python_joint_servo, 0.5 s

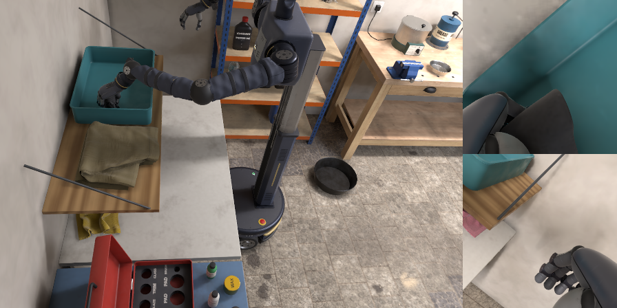R joints 14 121 -48 127 52 -10 55, 395 -442 1195, 9 1 -100, 99 10 9, 55, tips 15 12 124, 21 82 125, 4 82 125, -13 82 122, -27 84 109. L joints 77 19 -85 55 54 -55 46, 747 138 1130, 0 0 -100, -100 -1 0, 12, tips 18 -34 123, 21 -61 125, 4 -61 125, -13 -58 122, -28 -59 109. Torso joints 930. Base. Camera 493 1382 2204, -16 -66 -73, -99 10 13
right.servo_j([0.241, 2.106, -0.837, 2.214, 0.909, -0.171, 0.956])
right.gripper.move(0.055)
right.move_thumb(0.015, 0.012, 0.124)
right.move_index(0.021, 0.082, 0.125)
right.move_middle(0.004, 0.082, 0.125)
right.move_ring(-0.013, 0.082, 0.122)
right.move_little(-0.027, 0.084, 0.109)
left.servo_j([1.351, 0.338, -1.484, 0.962, 0.940, -0.968, 0.802])
left.gripper.move(0.012)
left.move_thumb(0.018, -0.034, 0.123)
left.move_index(0.021, -0.061, 0.125)
left.move_middle(0.004, -0.061, 0.125)
left.move_ring(-0.013, -0.058, 0.122)
left.move_little(-0.028, -0.059, 0.109)
torso.move(0.930)
base.move(0.000, 0.000, 0.000)

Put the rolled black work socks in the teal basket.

right.move_index(0.021, 0.082, 0.126)
left.servo_j([1.343, 0.336, -1.485, 0.957, 0.935, -0.960, 0.803])
left.gripper.move(0.000)
left.move_thumb(0.016, -0.043, 0.120)
left.move_index(0.021, -0.055, 0.123)
left.move_middle(0.004, -0.059, 0.124)
left.move_ring(-0.012, -0.057, 0.122)
